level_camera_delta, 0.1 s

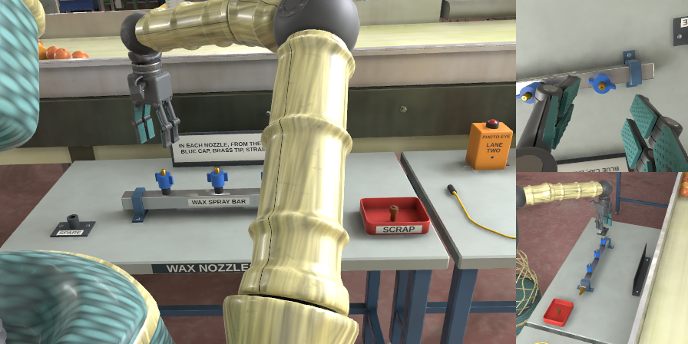R -252 414 1002, 0 100 -1, -89 0 45, 58. Camera 623, -2 46 89, 100 5 0

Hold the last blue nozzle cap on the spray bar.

done
